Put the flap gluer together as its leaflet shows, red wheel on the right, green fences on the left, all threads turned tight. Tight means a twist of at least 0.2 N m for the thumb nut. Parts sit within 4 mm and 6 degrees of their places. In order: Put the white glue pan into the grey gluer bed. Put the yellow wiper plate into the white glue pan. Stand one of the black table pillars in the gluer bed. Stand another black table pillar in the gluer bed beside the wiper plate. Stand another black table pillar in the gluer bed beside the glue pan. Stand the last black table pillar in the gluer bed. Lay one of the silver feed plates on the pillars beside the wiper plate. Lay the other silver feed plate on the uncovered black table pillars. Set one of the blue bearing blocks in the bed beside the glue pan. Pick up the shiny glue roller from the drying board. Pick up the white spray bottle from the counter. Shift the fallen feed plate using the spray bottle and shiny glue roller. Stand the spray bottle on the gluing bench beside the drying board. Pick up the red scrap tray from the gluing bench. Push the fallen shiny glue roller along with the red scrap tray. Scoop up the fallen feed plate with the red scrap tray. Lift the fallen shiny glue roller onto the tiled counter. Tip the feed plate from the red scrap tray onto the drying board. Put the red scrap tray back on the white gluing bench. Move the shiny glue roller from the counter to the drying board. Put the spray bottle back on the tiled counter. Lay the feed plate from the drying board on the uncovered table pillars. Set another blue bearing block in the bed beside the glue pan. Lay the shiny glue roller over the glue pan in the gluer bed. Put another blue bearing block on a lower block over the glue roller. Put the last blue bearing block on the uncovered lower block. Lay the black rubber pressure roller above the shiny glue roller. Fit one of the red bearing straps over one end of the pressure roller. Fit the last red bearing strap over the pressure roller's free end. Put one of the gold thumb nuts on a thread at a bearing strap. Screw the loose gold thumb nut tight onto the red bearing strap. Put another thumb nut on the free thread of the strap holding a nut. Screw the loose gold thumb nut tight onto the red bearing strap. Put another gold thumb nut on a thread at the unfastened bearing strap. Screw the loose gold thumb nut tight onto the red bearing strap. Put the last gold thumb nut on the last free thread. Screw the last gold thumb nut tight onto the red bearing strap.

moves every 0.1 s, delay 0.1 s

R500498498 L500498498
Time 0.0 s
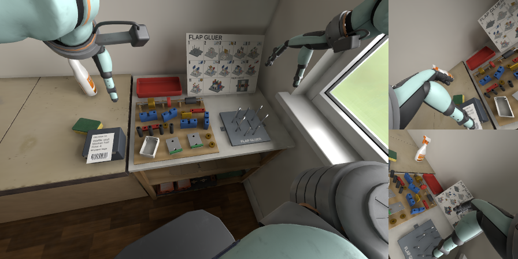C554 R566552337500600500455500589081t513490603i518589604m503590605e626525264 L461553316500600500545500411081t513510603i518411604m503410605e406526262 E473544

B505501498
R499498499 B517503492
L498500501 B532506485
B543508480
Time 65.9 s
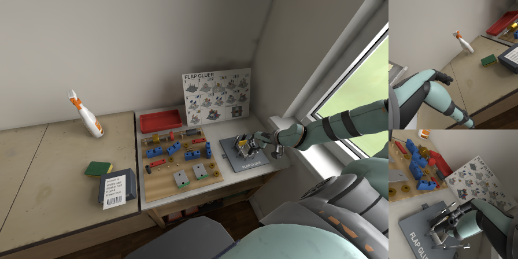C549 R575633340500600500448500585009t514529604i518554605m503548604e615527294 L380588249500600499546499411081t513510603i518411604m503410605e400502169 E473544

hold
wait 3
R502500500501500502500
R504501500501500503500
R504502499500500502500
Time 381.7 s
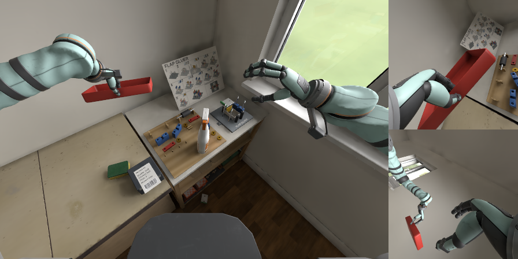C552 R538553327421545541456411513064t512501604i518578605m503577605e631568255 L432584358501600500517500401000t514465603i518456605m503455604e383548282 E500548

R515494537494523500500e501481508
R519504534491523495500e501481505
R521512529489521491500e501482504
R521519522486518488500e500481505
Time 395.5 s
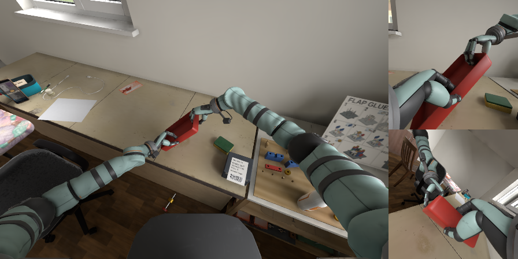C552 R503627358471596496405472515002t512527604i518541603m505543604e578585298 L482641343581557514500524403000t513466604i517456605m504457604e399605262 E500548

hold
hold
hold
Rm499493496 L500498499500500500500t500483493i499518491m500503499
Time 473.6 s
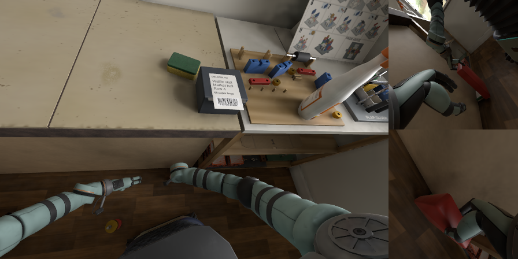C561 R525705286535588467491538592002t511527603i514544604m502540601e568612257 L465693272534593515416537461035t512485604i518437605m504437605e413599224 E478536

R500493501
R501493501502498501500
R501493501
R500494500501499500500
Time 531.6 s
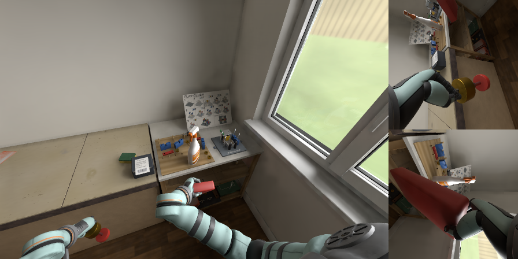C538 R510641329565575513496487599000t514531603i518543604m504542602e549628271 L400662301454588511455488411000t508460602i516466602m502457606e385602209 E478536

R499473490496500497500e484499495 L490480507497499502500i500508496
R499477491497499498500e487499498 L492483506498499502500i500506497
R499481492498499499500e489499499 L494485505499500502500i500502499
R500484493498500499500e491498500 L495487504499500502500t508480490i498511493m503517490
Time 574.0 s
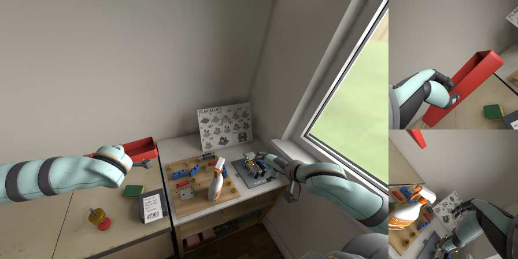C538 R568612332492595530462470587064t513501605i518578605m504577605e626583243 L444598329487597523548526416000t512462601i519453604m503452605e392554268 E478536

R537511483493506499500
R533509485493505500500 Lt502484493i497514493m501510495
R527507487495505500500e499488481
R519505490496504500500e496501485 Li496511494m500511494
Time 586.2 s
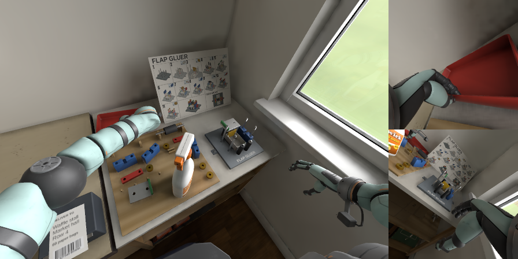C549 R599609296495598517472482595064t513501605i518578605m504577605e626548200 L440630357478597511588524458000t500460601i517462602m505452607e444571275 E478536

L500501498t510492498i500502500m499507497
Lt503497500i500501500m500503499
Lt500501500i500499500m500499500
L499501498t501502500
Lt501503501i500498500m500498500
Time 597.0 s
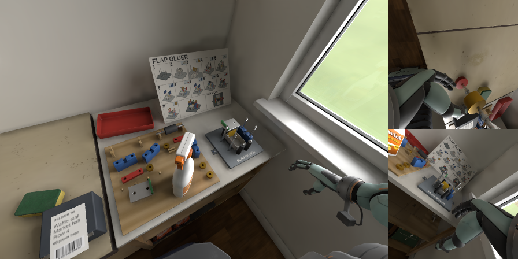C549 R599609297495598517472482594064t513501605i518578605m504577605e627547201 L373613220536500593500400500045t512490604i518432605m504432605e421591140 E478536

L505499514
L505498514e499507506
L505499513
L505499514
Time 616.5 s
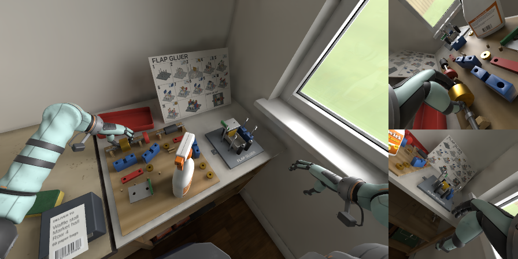C549 R599609296495598517472482595064t513501605i518578605m504577605e627547200 L443621332503600502413504451035t512482604i517434605m503434606e411592252 E478536

Li501500500
Lt501502500
hold
hold
L500492499
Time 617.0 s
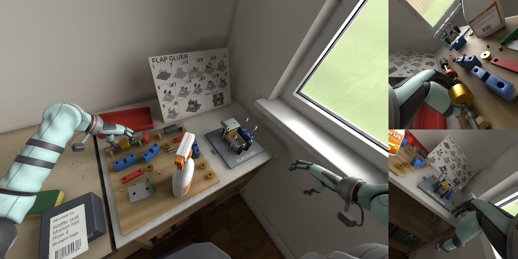C549 R599609296495598517472482595064t513501605i518578605m504577605e627547200 L443621332503600502413504451043t513488604i518433605m503432606e411592252 E478536

L500485499
L500481499
L500477498
L501471497
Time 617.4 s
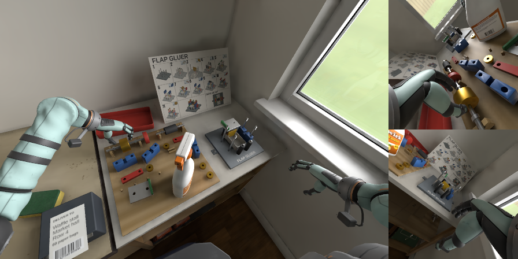C549 R599609296495598517472482595064t513501605i518578605m504577605e627547200 L444615332503600502413504451043t513488604i518433605m503432606e410590253 E478536

L503465497501502500500t500503500i500497500m500498499
L508460495502505501500t500508500i500492500m500492499
L512455492503507502500t500510500i500490500m500490500e497481510
L514453490503508503500e498479511
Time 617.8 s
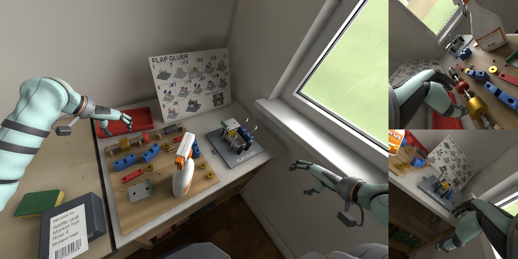C549 R599609296495598517472482595064t513501605i518578605m504577605e627547200 L446599331502600504410504456052t513493605i518428605m503428605e407584256 E478536

L515452489503508502500e498476512
L515453489503508502500
L515454490504509502500
L516454490504509502500
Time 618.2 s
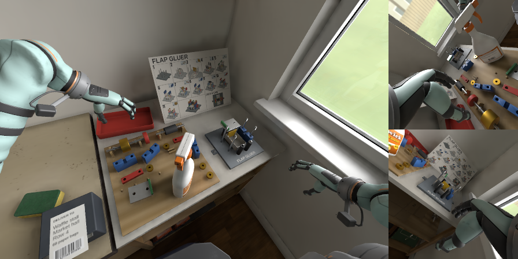C549 R599609296495598517472482595064t513501605i518578605m504577605e627547200 L453579327499600510405502467063t513498604i518423605m503422605e405574260 E478536

L517454489504509502500
L521458486505510502500
L527464482505512501500
L534474478506513501500e512490510
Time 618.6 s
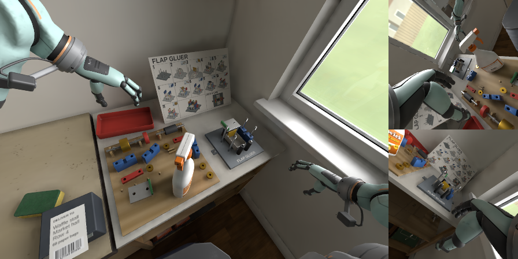C549 R599609296495598517472482595064t513501605i518578605m504577605e627547200 L462560322497598517402500482063t513499604i518423605m503422605e406561265 E478536

L538484476507513501500e515499510
L539491476508513500500e516504508
L538496476507513499500e516507507
L537499476507512499500e518508507
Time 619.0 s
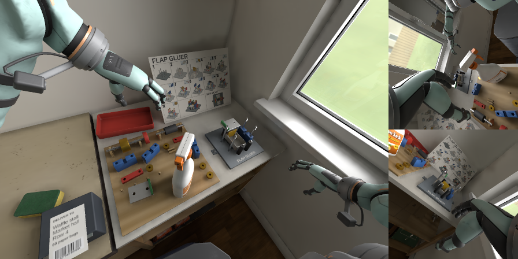C549 R599609296495598517472482595064t513501605i518578605m504577605e626547200 L479554312500596529400500502063t513499604i518423605m503422605e412558269 E478536

L537500477507512499500e520508508
L536499477506512499500e521507508
L534500478506512498500
L527505483505509498500
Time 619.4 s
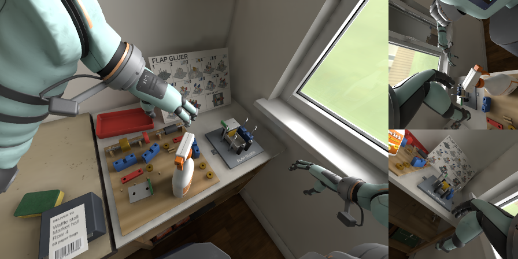C549 R599609296495598517472483595064t513501605i518578605m504577605e626547200 L496554303507592538402499521063t513499604i518423605m503422605e420561272 E478536

L519511487503506499500
L509513492502504499500
L502511497
L500506499
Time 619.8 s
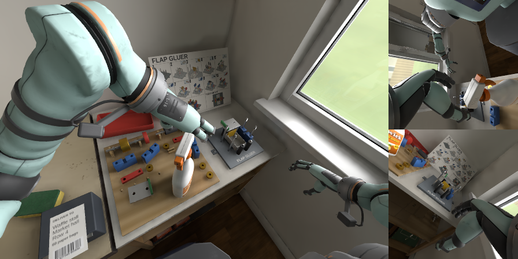C549 R599609296495598517472482595064t513501605i518578605m504577605e626547200 L503559299512590541404500529063t513499604i518423605m503422605e425566273 E478536

hold
hold
hold
L499502498
L499507499500499500500
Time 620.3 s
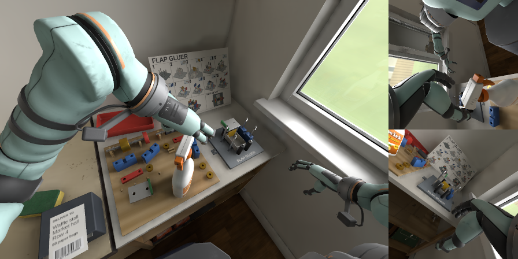C549 R599609296495598517472482595064t513501605i518578605m504577605e626547200 L503560299512590541404500529063t513499604i518423605m503422605e426568273 E478536

L499512499
L499515499e503516495
L499517499500499500500e503518494
L500517498e502517493
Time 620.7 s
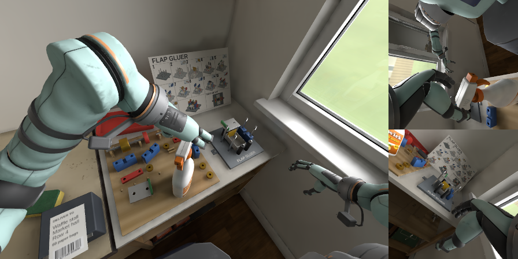C549 R599609296495598517472482595064t513501605i518578605m504577605e626547200 L503566299512590541404500528063t513499604i518423605m503422605e426573271 E478536

L500516498e502515494
L499514499e502513494
L499513499e502512494
L499513499e502512494
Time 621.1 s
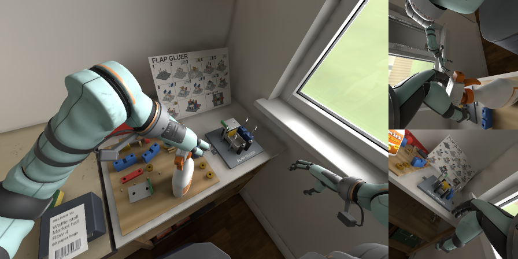C549 R599609296495598517472482595064t513501605i518578605m504577605e626547200 L503573299512591541404500527063t513499604i518423605m503422605e426580268 E478536

L499511498e501510495
L500507498e501507497
L500503499e501503498
Le501501499
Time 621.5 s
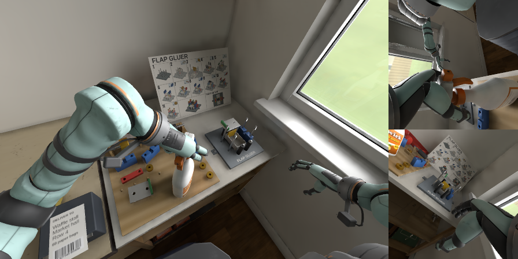C549 R599609296495598517472482595064t513501605i518578605m504577605e626547200 L503579299512590541404500527063t513499604i518423605m503422605e427584266 E478536

hold
hold
Lt500497500i500503500m500503500
Lt500495500i500505500m500505500
Lt500495500i500505500
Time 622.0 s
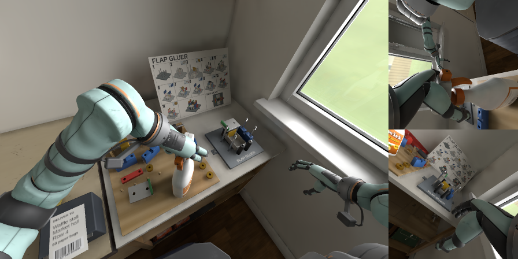C549 R599609296495598517472482595064t513501605i518578605m504577605e626547200 L503579299512591541404500527061t513497604i518424605m503424605e427585265 E478536

Lt500495500i500505500m500505500
Lt500495500i500505500m500505500
Lt500495500i500505500m500505500
Lt500495500i500505500m500505500
Lt500496500i500505500m500505500
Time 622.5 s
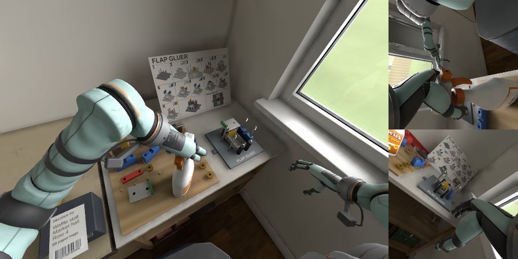C549 R599609296495598517472482595064t513501605i518578605m504577605e626547200 L503579299512591541404500527047t513491604i518431605m503431606e427585265 E478536

Lt500496500i500505500m500505500
Lt500496500i500505500m500506500
Lt500496500i500505500m500506500
Lt500496500i500505500m500506500
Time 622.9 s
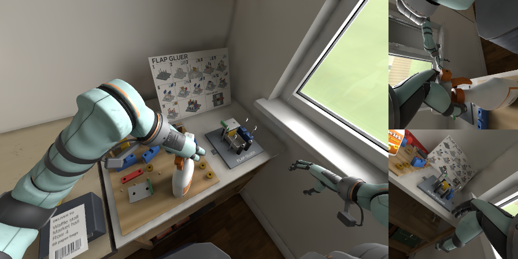C549 R599609296495598517472482595064t513501605i518578605m504577605e626547200 L503579299512591541404500527037t513486604i518437605m503437606e427585265 E478536

Lt500496500i500505500m500506500
Lt500496500i500505500m500506500
Lt500495499i500503499m500502499
Lt501482495i499510497m500505497
Lt502470490i499517494m501509496
Lt503468488i499521493m501511496
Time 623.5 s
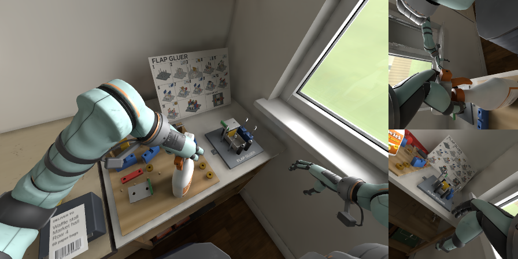C549 R599609296495598517472482595064t513501605i518578605m504577605e626547200 L503579299512591541404500527027t513481604i518442605m503442605e427585265 E478536

Lt503468488i499522492m501513495
hold
hold
Lt503468487
hold
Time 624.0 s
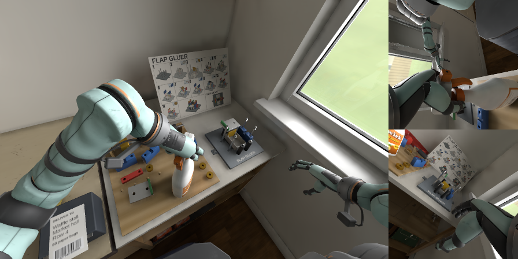C549 R599609296495598517472482595064t513501605i518578605m504577605e626547200 L503579299512591541404500527025t513481604i518443605m504443605e427585265 E478536

hold
L499496498
L499493498
L499490498500500500500
L499488498
L500487498
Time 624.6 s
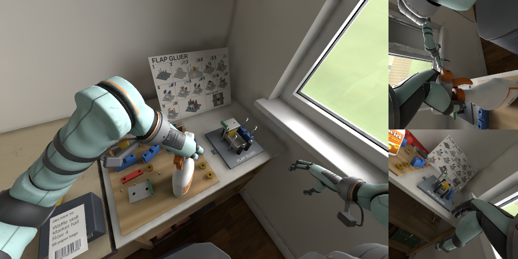C549 R599609296495598517472483595064t513501605i518578605m504577605e626547199 L503578299512591541404500527025t514481604i518443605m504443605e426583266 E478536

L500485498
L499487498
L499491498
L499494498
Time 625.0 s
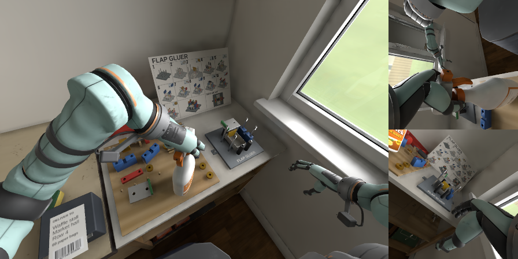C549 R599609296495598517472482595064t513501605i518578605m504577605e626547199 L503574299511591541404500527025t514481604i518443605m504443605e426579268 E478536

hold
hold
hold
hold
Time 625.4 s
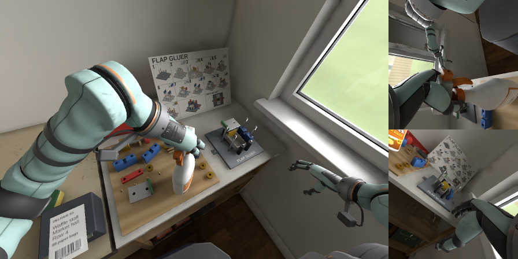C549 R599609296495598517472482595064t513501605i518578605m504577605e626547199 L503573299511591541404500527025t514481604i518443605m504443605e426579268 E478536

hold
hold
L499497497
hold
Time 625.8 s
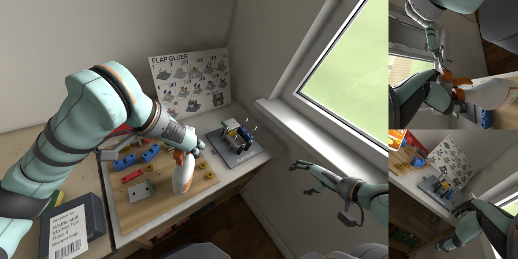C549 R599609296495598517472482595064t513501605i518578605m504577605e626547200 L503573299511591541404500527025t514481604i518443605m504443605e426579268 E478536

hold
hold
L500492498
L500487498
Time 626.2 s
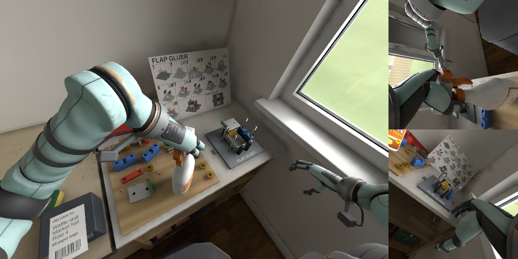C549 R599609296495598517472482595064t513501605i518578605m504577605e626547200 L503573298511591541404500527025t514481604i518443605m504443605e425579268 E478536

L500481498e503489506
L500477498
L500473498
L499470499
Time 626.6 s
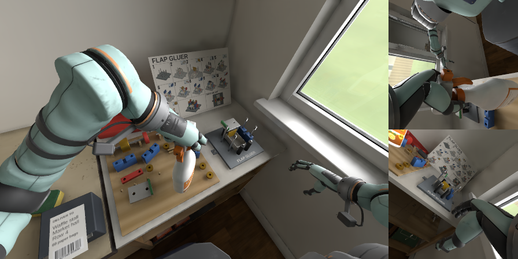C549 R599609296495598517472482595064t513501605i518578605m504577605e626547199 L503567298511591541404500527025t514481604i518443605m504443605e426574270 E478536

L497468499
L494469499500499500500
L488473500500497500500
L481479502500496500500e489489499
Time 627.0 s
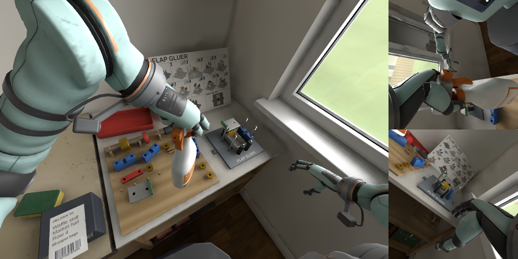C549 R599609296495598517472482595064t513501605i518578605m504577605e626547199 L502555299511591540404500527025t514481604i518443605m504443605e425562274 E478536

L473487504501494500500
L467494506501493500500
L462498506500492500500
L458500507500491500500
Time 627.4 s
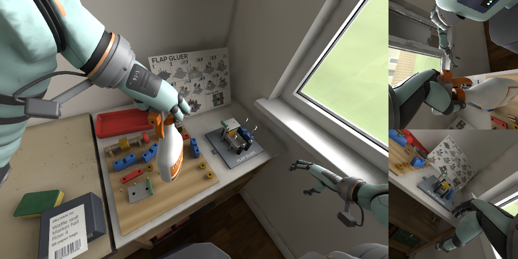C549 R599609296495598517472482595064t513501605i518578605m504577605e626547199 L491550301508591542402500518025t514481604i518443605m504443605e417559271 E478536

L457499507500490500500
L457499507500490501500t501468487m500512496e477506484
L457499507500490501500e480506484
L457499508500490500500e479504483
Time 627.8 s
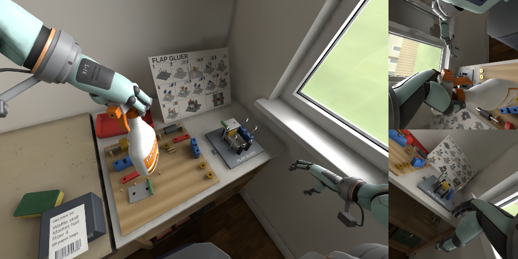C549 R599609296495598517472482595064t513501605i518578605m504577605e627547199 L472551306502591542400500504025t514481604i518443605m504443605e405562264 E478536

L457498508500491500500
L457499507500491501500
L457499507501490501500
L457498508501490500500
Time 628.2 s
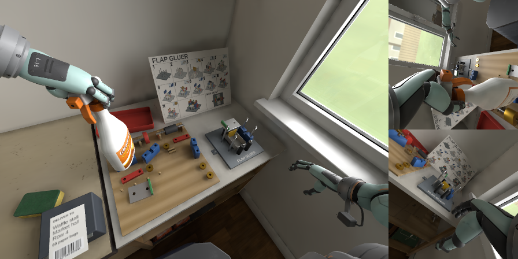C549 R599609296495598517472482595064t513501605i518578605m504577605e627547200 L453552310496591541401500489025t513481604i518443605m503443606e396563256 E478536

L457498508500490500500e489504487
L458499507500490501500
L458499507500490501500
L457498508500490500500
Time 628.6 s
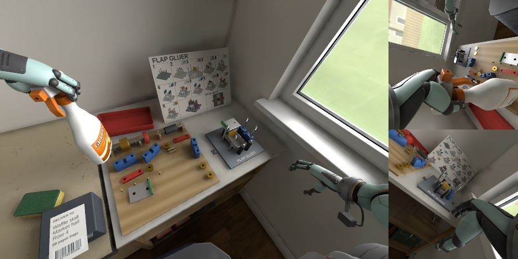C549 R599609296495598517472482595064t513501605i518578605m504577605e627547199 L433553314489591541403500474025t513481604i518443605m503443606e391565250 E478536

L457499508501490500500
L458499508501490501500e497502495
L458498508500491501500
L458498508500491501500
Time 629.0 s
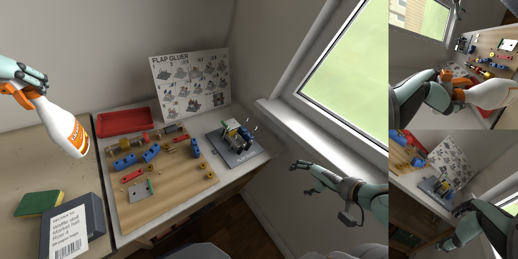C549 R599609296495598517472482595064t513501605i518578605m504577605e627547200 L414555319484591539408500460025t513481604i518443605m503443606e388565245 E478536

L458498508501490501500
L459498508501490501500
L459498508500490501500
L458498508500490501500e503495505
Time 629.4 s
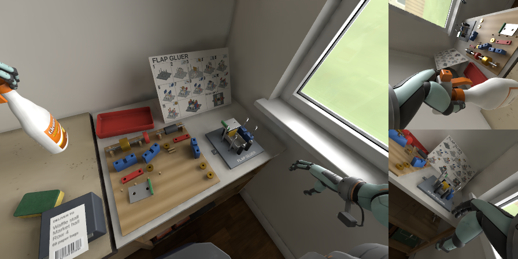C549 R599609296495598517472482595064t513501605i518578605m504577605e627547199 L394556323478591536415500447025t513481604i518443605m503443606e386563244 E478536

L458498508501490501500
L459498508501490501500
L460498508501490501500
L462499508501491501500
